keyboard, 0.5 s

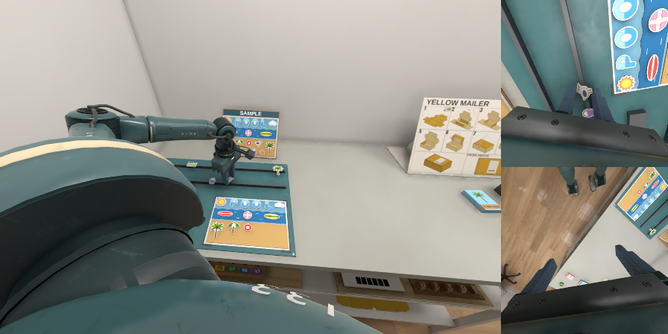R 328 44 124, 0 100 0, -71 0 71, 110. L -81 507 498, 0 100 0, -49 0 -87, 29. Base. Head 45 42. Camera 548, 0 67 74, 100 0 0

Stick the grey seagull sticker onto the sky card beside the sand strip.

L> d54 r8 s84 x2
